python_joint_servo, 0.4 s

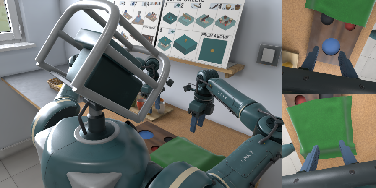R joints 101 14 -85 78 -79 95 -24, 493 -10 165, 0 9 -100, 100 -1 0, 47. L joints 119 43 -111 92 -65 86 -45, 489 211 167, 0 -9 -100, -100 -1 0, 47. Torso joints 264. Base. Camera -216 -360 631, 67 62 -40, 68 -73 1
right.servo_j([1.758, 0.251, -1.477, 1.363, -1.385, 1.662, -0.426])
right.gripper.move(0.047)
left.servo_j([2.079, 0.753, -1.933, 1.598, -1.141, 1.497, -0.784])
left.gripper.move(0.047)
torso.move(0.264)
base.move(0.000, 0.000, 0.000)

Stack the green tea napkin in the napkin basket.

base.move(0.000, -0.035, 0.002)
